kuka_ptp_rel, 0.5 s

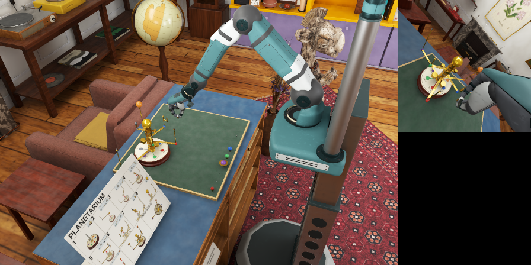R joints 4 39 113 -9 -6, 613 -29 248, 0 -7 -100, 100 2 0, 1, tips 15 36 124, 16 59 125, 7 45 63. Torso joints 863. Base. Camera 12 1090 1241, 30 -69 -66, -93 -37 -4

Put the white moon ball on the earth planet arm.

PTP_REL {A1 0.89, A2 8.71, A3 -14.50, A4 5.57, A5 0.25}
GRIP(0.1)
